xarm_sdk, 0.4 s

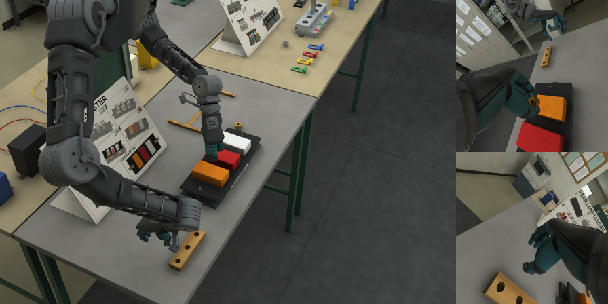R 185 -332 82, -4 23 -97, -99 15 8, 44, tips 15 17 124, 24 77 125, 6 77 125, -10 40 66. L 267 -2 132, 1 0 -100, -38 92 0, 19, tips 16 -28 125, 23 -62 125, 6 -63 125, -10 -43 56. Base. Camera 587 -1222 1280, -15 73 -67, 98 20 0
right.set_servo_cartesian([185.2, -331.9, 82.1, 175.3, 13.0, -99.7])
right.set_gripper_position(392)
right.move_thumb(15.1, 17.5, 124.3)
right.move_index(23.7, 76.7, 125.4)
right.move_middle(6.3, 76.7, 125.1)
right.move_ring(-9.9, 40.2, 65.7)
left.set_servo_cartesian([267.5, -1.7, 132.2, -179.8, 0.5, -157.4])
left.set_gripper_position(172)
left.move_thumb(15.8, -28.2, 124.5)
left.move_index(23.1, -62.3, 124.9)
left.move_middle(6.0, -63.1, 125.3)
left.move_ring(-10.2, -43.0, 55.9)
base.move(0.0, 0.0, 0.0)

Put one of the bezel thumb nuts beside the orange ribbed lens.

right.set_servo_cartesian([184.9, -331.9, 82.2, 175.3, 13.0, -99.7])
right.set_gripper_position(390)
right.move_thumb(15.2, 17.5, 124.4)
right.move_index(23.6, 76.5, 125.0)
right.move_middle(6.2, 76.9, 125.1)
right.move_ring(-9.9, 40.2, 65.1)
left.set_servo_cartesian([257.9, -76.5, 112.5, -179.7, 0.6, -164.5])
left.set_gripper_position(40)
left.move_thumb(17.6, -49.5, 117.7)
left.move_index(21.6, -52.3, 121.5)
left.move_middle(5.8, -53.2, 121.2)
left.move_ring(-10.1, -43.1, 55.9)
